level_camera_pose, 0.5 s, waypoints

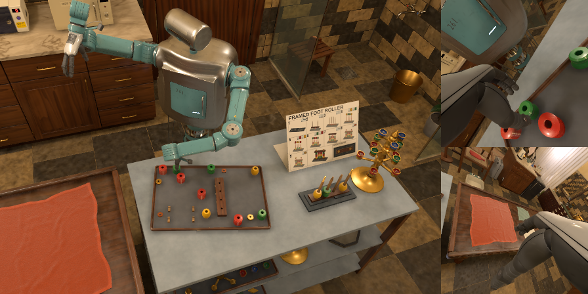R -527 967 1265, 0 100 0, -35 0 -94, 96, tips 15 -12 123, 21 106 124, 4 106 125. L -109 1390 1120, 0 100 1, -7 1 -100, 56, tips 15 -11 125, 23 -82 126, 7 -82 126. Base. Camera 2281, 5 75 66, 100 -7 0
R368742566500600500465500406096t500500500i500500500m500500500 L473848530500600501493501400056t500500500i500500500m500500500 B500500500

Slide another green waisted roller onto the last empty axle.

L470852530500600500488500401056t500501500i501499500
